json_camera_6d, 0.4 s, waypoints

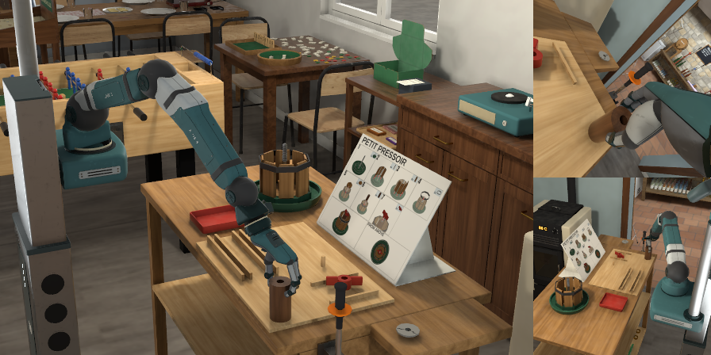R 34 253 1885, -1 93 36, 74 25 -62, 43, tips 15 16 124, 22 74 125, 4 75 125. Base. Camera 1882, 0 -93 -37
{"arm": {"position": [0.034, 0.253, 1.885], "rotation": [0.669, -0.261, 0.696, 0.743, 0.252, -0.620], "gripper": 0.043, "thumb": [0.015, 0.016, 0.124], "index": [0.022, 0.074, 0.125], "middle": [0.004, 0.075, 0.125]}, "base": [0.000, 0.000, 0.000]}

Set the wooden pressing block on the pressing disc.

{"arm": {"position": [0.034, 0.248, 1.882], "rotation": [0.669, -0.261, 0.696, 0.743, 0.251, -0.620], "gripper": 0.028, "thumb": [0.016, 0.035, 0.121], "index": [0.020, 0.061, 0.123], "middle": [0.004, 0.069, 0.124]}, "base": [0.000, 0.000, 0.000]}
